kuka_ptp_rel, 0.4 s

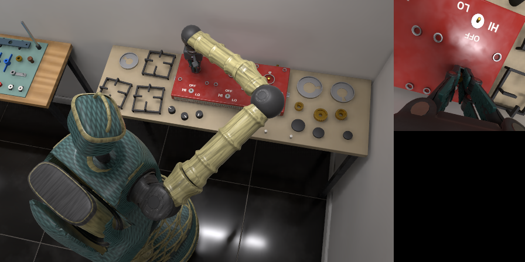R joints 113 17 72 102 -70 -75 -129, 662 116 900, 0 0 -100, -47 88 0, 9. Torso joints 508. Base. Camera -60 -636 2482, 27 31 -91, 63 -77 -8

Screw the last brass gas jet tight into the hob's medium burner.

PTP_REL {A1 4.47, A2 -1.73, A3 -5.32, A4 -0.05, A5 4.35, A6 4.59, A7 43.88}
GRIP(8.2)
